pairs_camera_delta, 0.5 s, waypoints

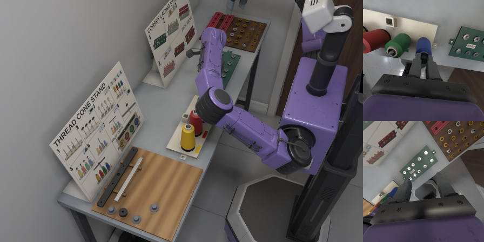R 228 -477 1521, -10 55 83, 79 -46 40, 64. L 117 -157 1457, 0 66 75, 38 -69 61, 17. Base. Camera 1131, 0 -66 -75

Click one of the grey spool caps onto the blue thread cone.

R: position x=+0 y=+0 z=-1 | L: position x=-1 y=-1 z=-2 rotation rx=-0.1 ry=-0.1 rz=+0.1 grip=+16 | base forward=+0 left=+0 turn_left=+0.0
